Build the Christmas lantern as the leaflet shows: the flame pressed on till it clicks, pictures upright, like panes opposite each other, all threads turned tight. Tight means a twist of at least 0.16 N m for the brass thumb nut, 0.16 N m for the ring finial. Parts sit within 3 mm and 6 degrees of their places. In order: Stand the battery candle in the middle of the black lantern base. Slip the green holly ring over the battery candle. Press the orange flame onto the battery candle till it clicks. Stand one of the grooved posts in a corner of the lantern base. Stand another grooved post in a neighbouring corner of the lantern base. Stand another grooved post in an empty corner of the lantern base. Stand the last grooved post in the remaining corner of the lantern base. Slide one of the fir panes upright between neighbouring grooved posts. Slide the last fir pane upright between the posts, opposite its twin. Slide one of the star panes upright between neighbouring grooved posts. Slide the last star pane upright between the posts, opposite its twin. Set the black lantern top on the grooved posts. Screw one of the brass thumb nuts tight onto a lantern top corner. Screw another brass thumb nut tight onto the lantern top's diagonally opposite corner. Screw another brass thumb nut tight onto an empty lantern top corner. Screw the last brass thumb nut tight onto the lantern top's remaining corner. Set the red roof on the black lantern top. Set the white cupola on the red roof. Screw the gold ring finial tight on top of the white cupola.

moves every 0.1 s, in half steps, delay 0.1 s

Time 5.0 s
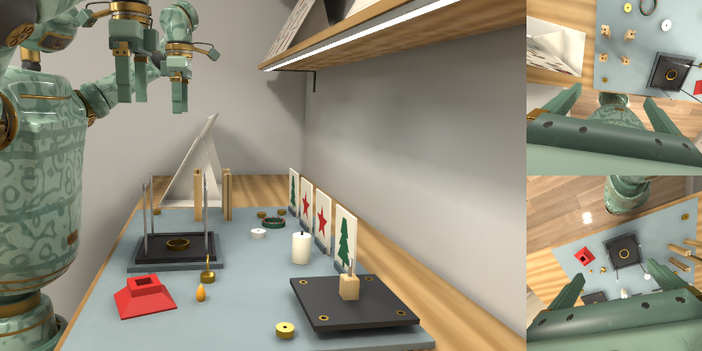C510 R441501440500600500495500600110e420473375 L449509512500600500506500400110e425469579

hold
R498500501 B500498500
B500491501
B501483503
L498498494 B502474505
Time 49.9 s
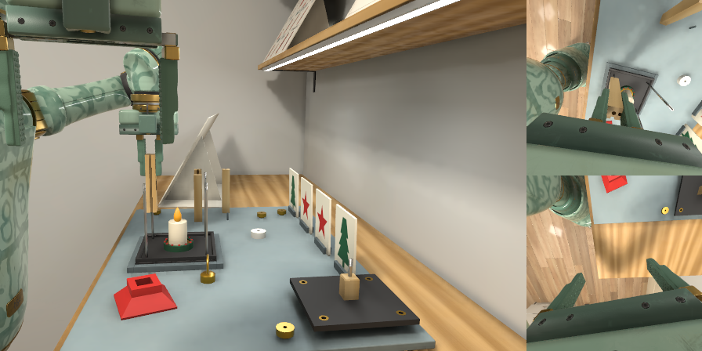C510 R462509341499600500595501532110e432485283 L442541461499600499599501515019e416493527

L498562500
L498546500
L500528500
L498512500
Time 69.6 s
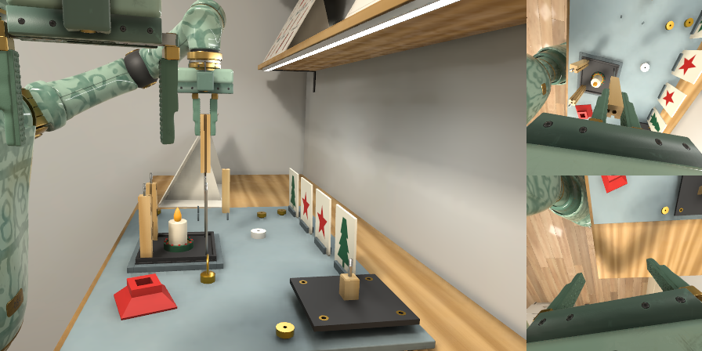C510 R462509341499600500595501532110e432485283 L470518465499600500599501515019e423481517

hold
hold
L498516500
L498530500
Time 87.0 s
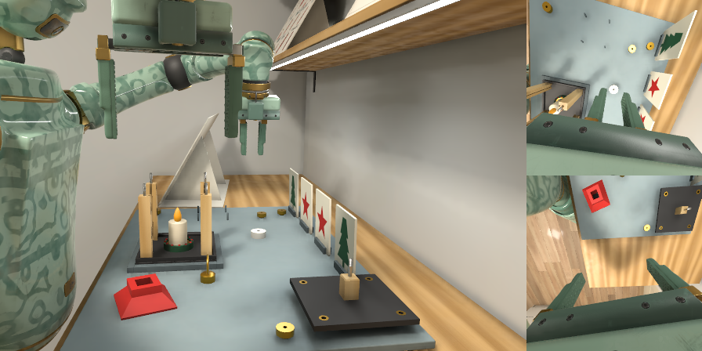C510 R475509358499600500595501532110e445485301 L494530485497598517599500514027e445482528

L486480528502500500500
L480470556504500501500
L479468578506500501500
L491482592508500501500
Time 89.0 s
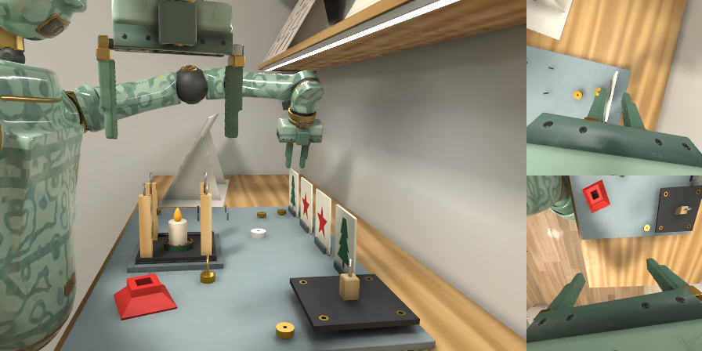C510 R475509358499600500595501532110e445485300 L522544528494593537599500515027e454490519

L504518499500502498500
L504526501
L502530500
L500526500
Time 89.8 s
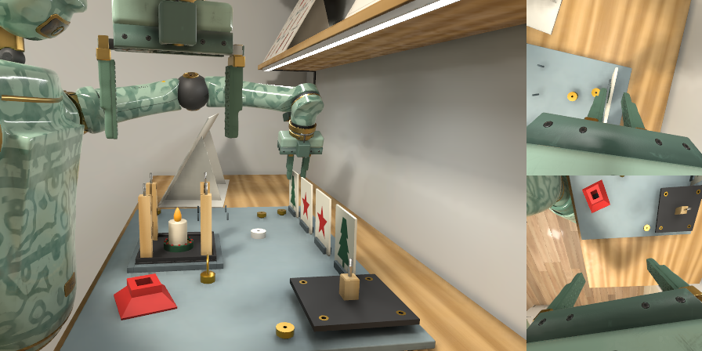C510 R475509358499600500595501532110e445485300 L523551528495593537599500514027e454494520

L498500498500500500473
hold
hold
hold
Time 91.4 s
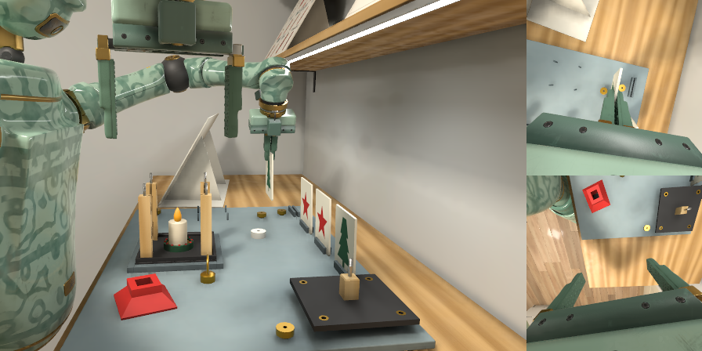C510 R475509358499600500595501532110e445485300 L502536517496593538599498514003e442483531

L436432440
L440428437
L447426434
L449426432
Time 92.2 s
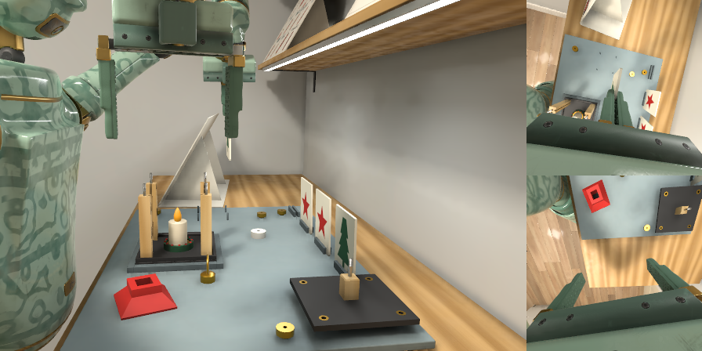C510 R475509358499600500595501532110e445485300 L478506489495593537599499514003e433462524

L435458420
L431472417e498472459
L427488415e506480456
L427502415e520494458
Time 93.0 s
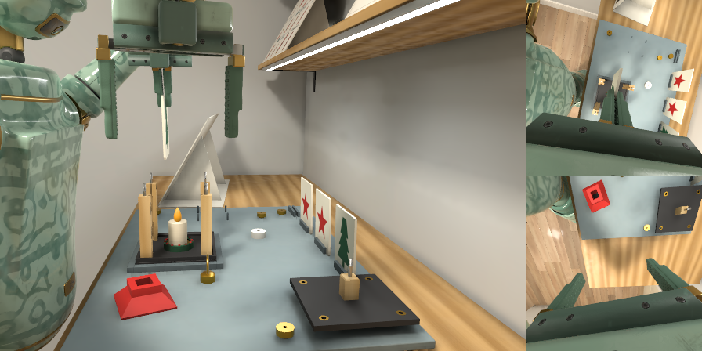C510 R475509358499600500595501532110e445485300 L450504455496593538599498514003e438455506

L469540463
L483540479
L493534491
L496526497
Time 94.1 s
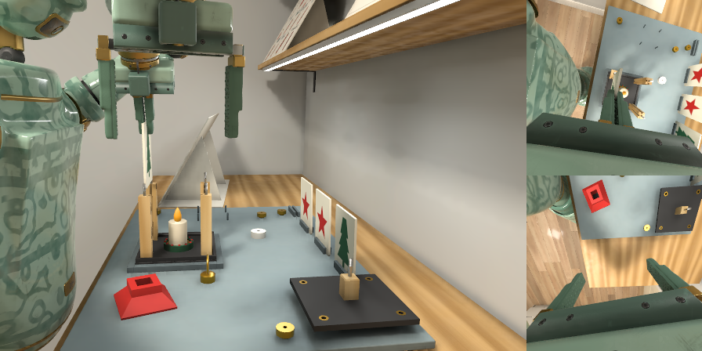C510 R475509358499600500595501532110e445485300 L445515448495593537599499515003e448464500

L498504500
L500508500
L500510500500500502500
L498510500
L498510500
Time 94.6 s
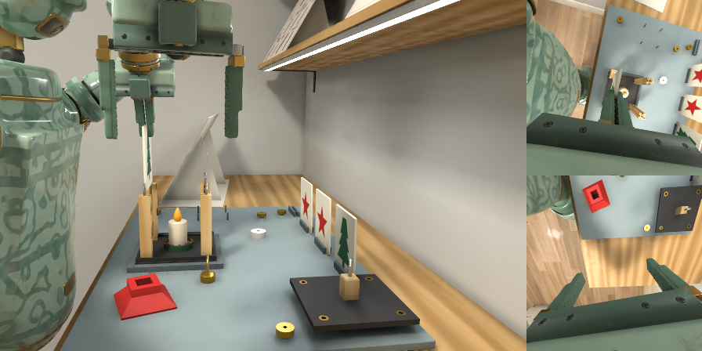C510 R475509358499600500595501532110e445485300 L445517448494593537599500515003e449465500

L498510500
L500510500
L500510500
L498506500
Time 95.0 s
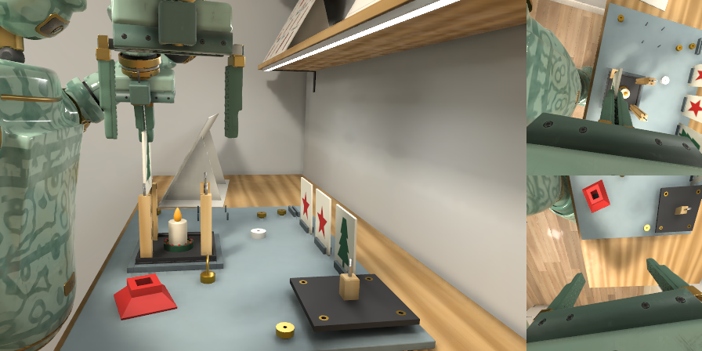C510 R475509358499600500595501532110e445485300 L444519448494593537599500515003e451467500

L498502500
hold
hold
L500512500
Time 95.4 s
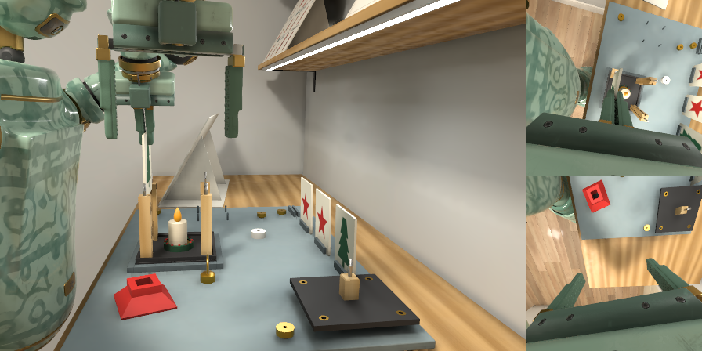C510 R475509358499600500595501532110e445485300 L444520448494593537599500515003e451468500

L500528500
L498548500
L498562500
L500568500
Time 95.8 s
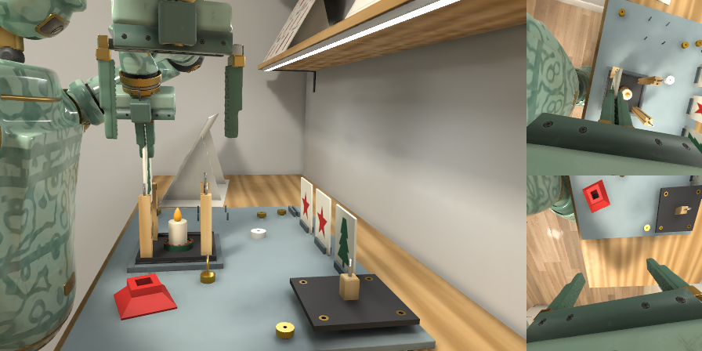C510 R475509358499600500595501532110e445485300 L444526448494593537599500515003e454472499

L500570500e527556498
L498566500
L498556500
L498540500
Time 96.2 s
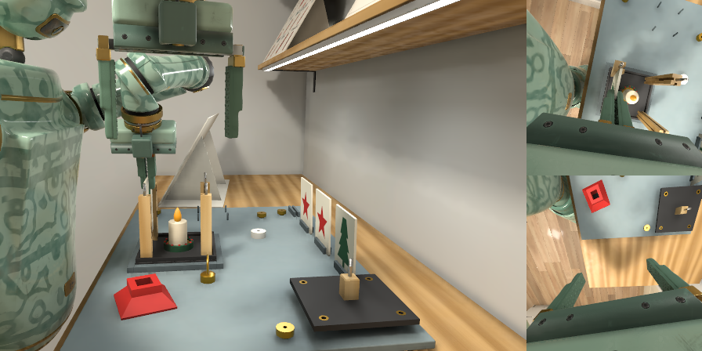C510 R475509358499600500595501532110e445485300 L444543448494593537599501515003e459483498

L498524500
hold
L498502500
hold
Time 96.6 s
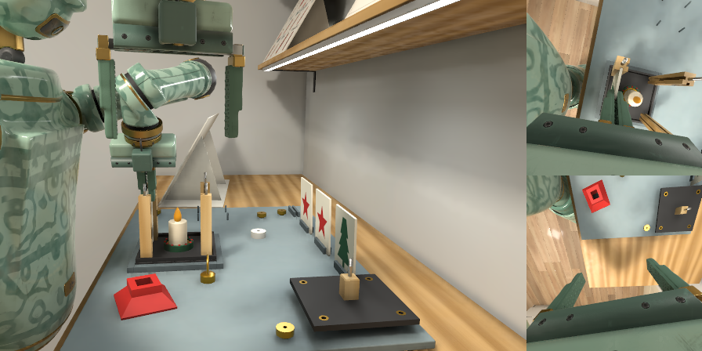C510 R475509358499600500595501532110e445485300 L444548448494593537599500515003e461487498

hold
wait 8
L500500500500500500516
hold
hold
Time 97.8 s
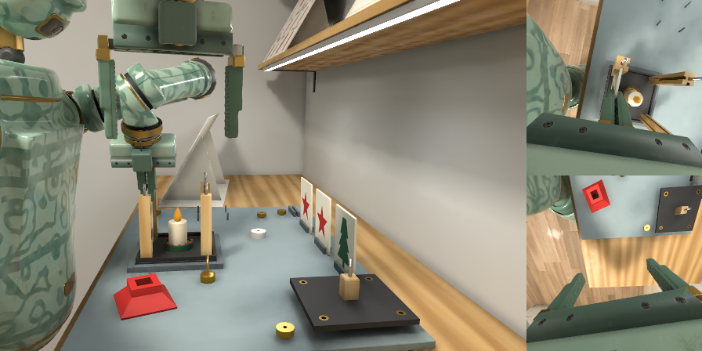C510 R475509358499600500595501532110e445485300 L444548447494593537599500515003e461487498

hold
L498498500
hold
hold
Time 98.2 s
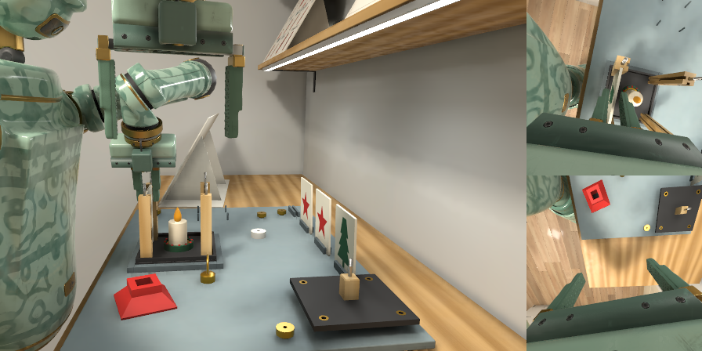C510 R475509358499600500595501532110e445485300 L444548447494593537599500515019e461487498

R502500500
R511502506 L500488502
R526506514502502500460 L500472502
R549510527504502501460 L500460502
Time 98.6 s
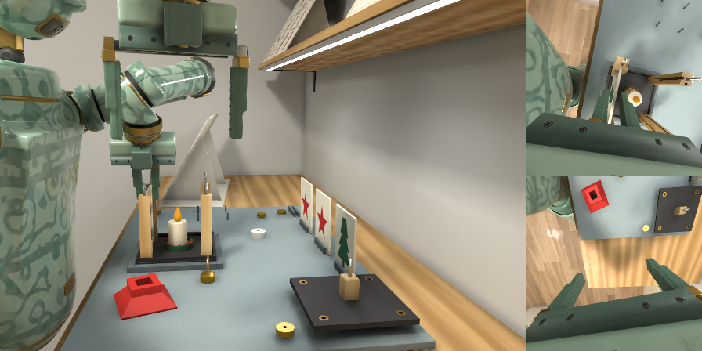C510 R477509359499600500595501531110e446485301 L444546448494593537599500515019e460486498

R569512540508504501460 L501450506
R580518550510504501500 L503442521496500499500
R583524554512506502500 L507436537492500499500
R581532558512506502460 L510436556490500499500
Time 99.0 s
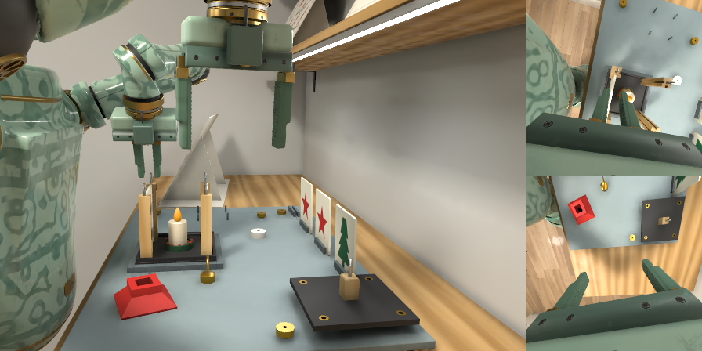C510 R492513368497600506596501529080e455486308 L445534450495594535599500514019e457479501

R577540557514506502460 L512440570488500498500
R571552555514508502472 L513446577484500498500
R567562552514508500500 L515450581484498498500
R561566555516508500500 L512452585484500498500
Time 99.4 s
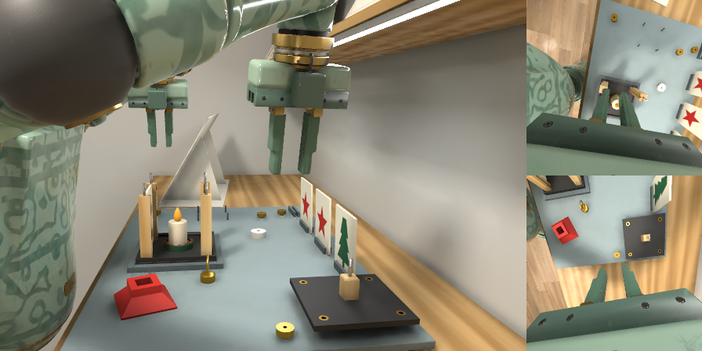C510 R508523380494599516597502524027e466491318 L448522466496597524599500515019e444473521

R556566559516508500500 L512456585482500497500
R553562564514506500500 L512462587482500497500
R550558572514506500500 L513468591484500498500
R549548580514506500500 L515476593486500498500
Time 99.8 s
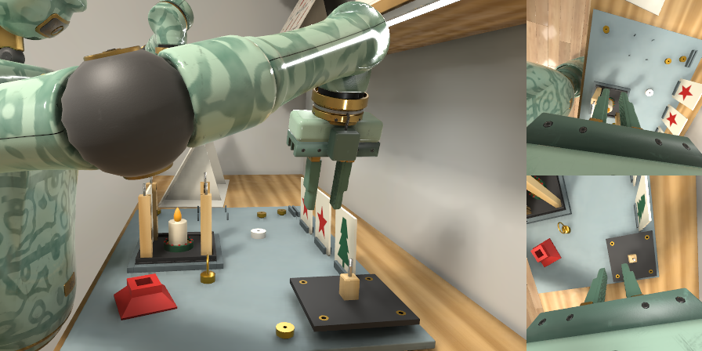C510 R520537394493596527598501519027e474501327 L451513484498599510599501515019e425475541

R548536586512506500500 L516482589488500498500
R546522591510506499500 L513488579492500499500
R542512591508504499500 L509494564494500499500
R537504580 L508496544
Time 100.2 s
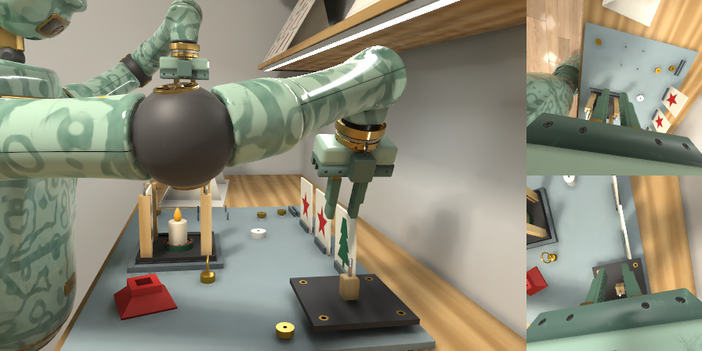C510 R530544413493593535599502515027e480506344 L454509502499600501599501514019e410480551

R529498565503502496500 L504498527
R520496545 L502498512
R512496526
R507496511
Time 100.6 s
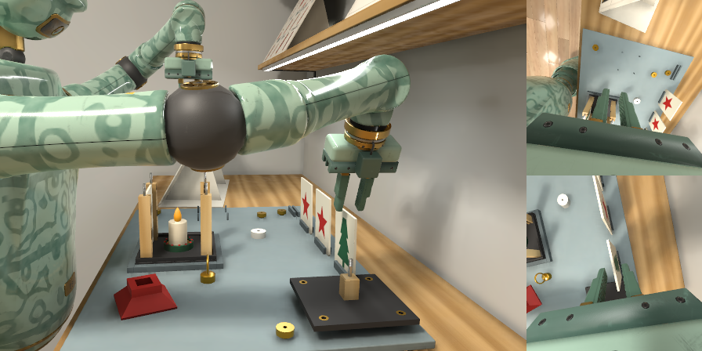C510 R536545425494593537599501515027e482505361 L455509508499600500599501514019e406482553

hold
L498500500
R498498500
hold
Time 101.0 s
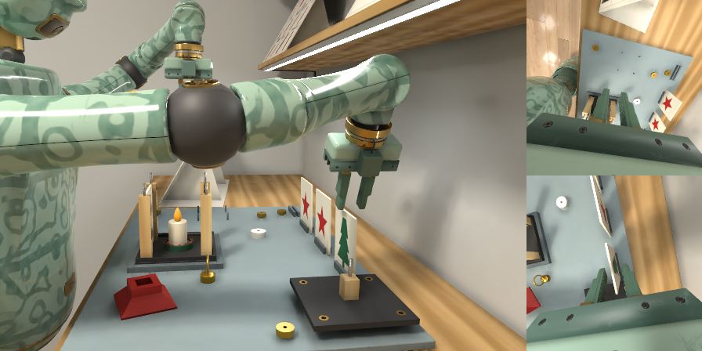C510 R537544426494593537599500514027e482505363 L455509508499600500599501514019e406482553

hold
R497506506 L500500500498500500500
R495514509
R495522507502500500500
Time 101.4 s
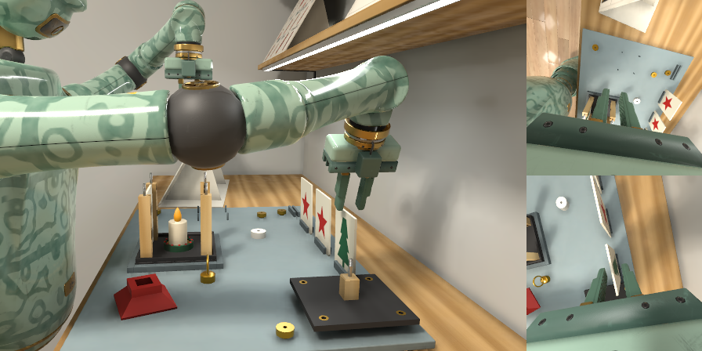C510 R536545427495593537599500514027e482505363 L455509508499600500599501514019e406482553

R497528504
R498524500 L498498498
R498516500
hold
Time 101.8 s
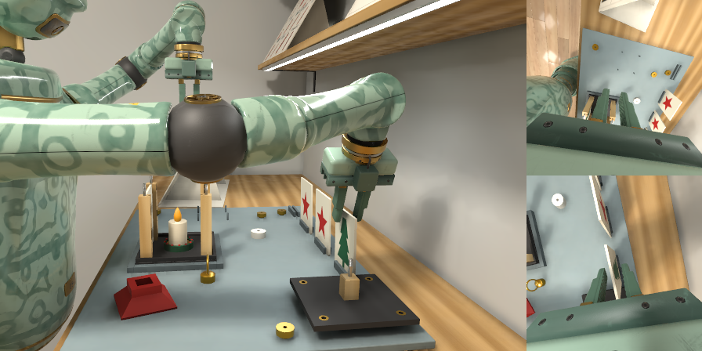C510 R536551428494592538599500514027e482509362 L455509508499600500599501514019e406482553

hold
R500500500500500500473
hold
hold
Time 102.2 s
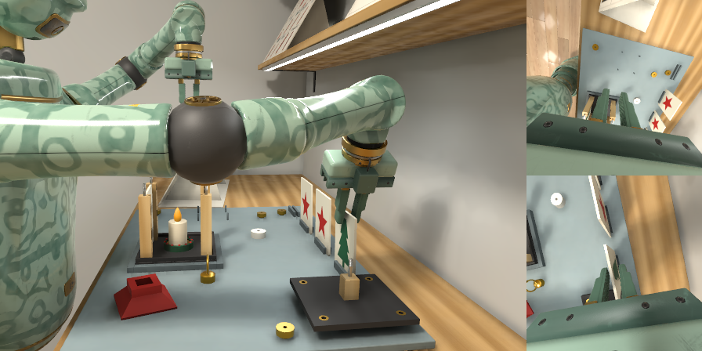C510 R536551428494592538599500514005e482509362 L455509508499600500599501514019e406482553

hold
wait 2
R498484500
R498472500
R492468501
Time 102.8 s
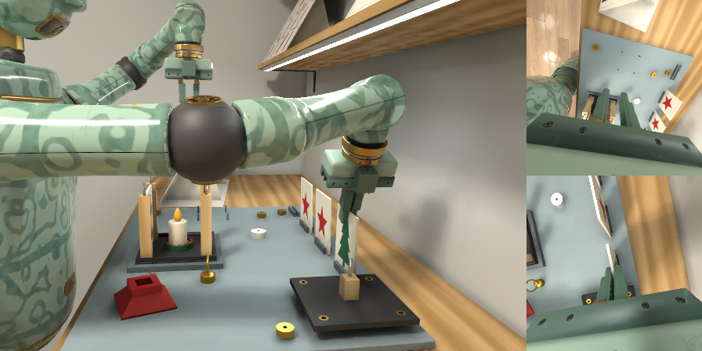C510 R536550428494592538599500514003e482509362 L455509508499600500599501514019e406482553

R481472503e501496492
R458474512
R432476521
R417468529
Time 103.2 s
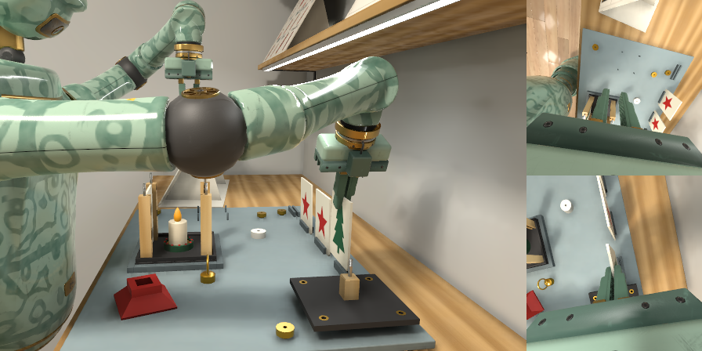C510 R531544429495592538599500514003e482507360 L455509508499600500599501514019e406482553

R410460534
R410452536
R416448537
R418442537
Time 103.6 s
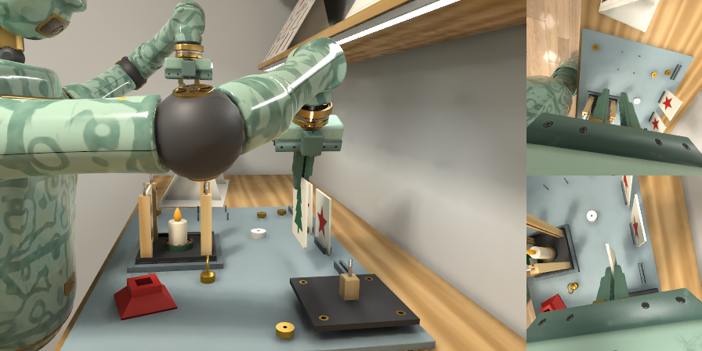C510 R515537435495593538599500514003e482506354 L455509508499600499599501514019e406482553

R422436539
R424434540
R426432538e497466534
R428430536e495460538
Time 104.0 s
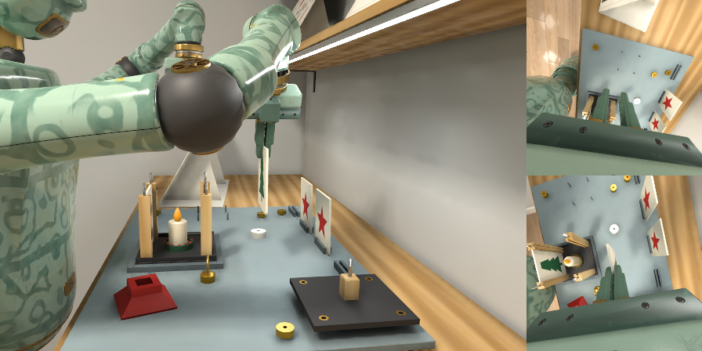C510 R496523444495593538599500514003e482499358 L455509508499600500599501514019e406482553

R430432535e492458539
R433442529e491464533
R434460521e492474525
R440486510e498496512
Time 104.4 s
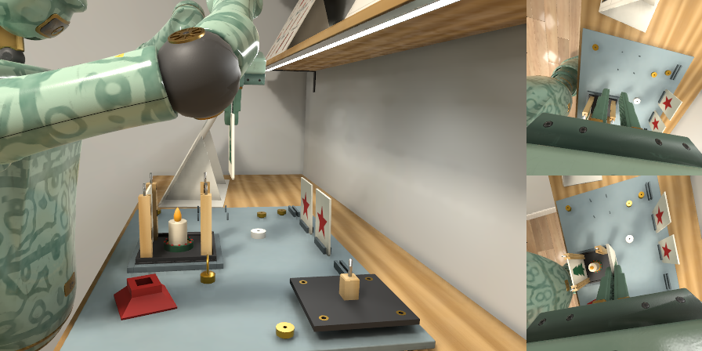C510 R481509451495593537599500514003e480491366 L455509508499600500599501514019e406482553

R449510501e503512507
R468528499e506524501
R484534500
R494530499
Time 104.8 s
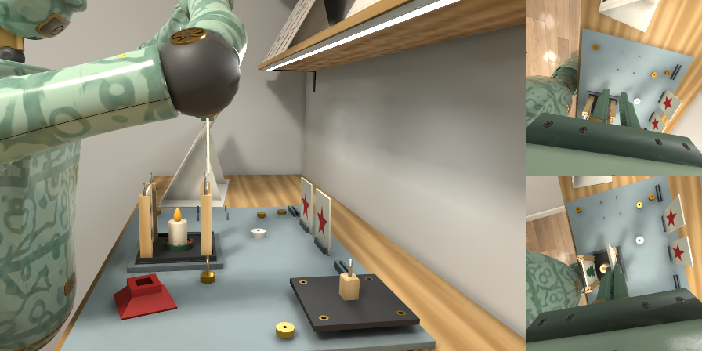C510 R471510452495592538599500514003e480492368 L455509508499600500599501514019e406482553

R498524498
R500512498
hold
hold
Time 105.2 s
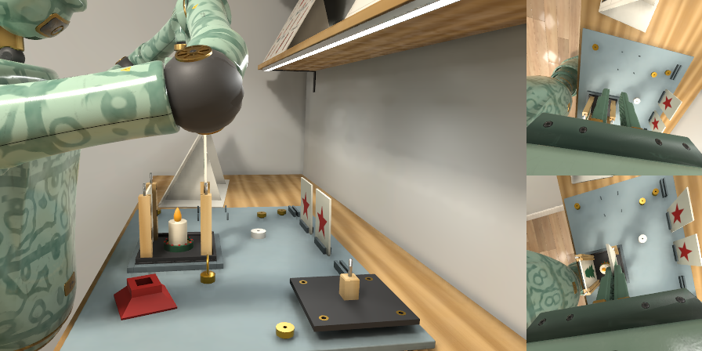C510 R470515452494592538599500514003e481496367 L455509508499600500599501514019e406482553

hold
hold
R500502500
R500506500
R500508500
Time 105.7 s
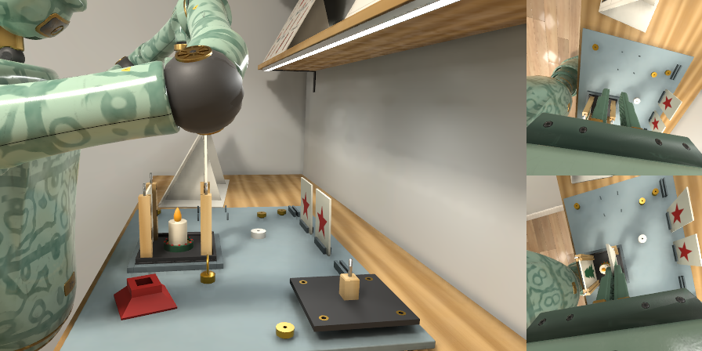C510 R470515452494592538599500514003e481496367 L455509508499600500599501514019e406482553

R500510500
R498510498
R498510498
R498512500498500502500
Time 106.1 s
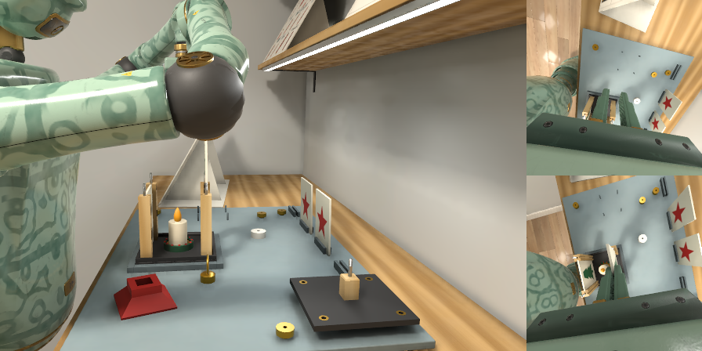C510 R470517452494592538599500514003e481498366 L455509508499600500599501514019e406482553

R500512500
R500506500
R498502500
hold
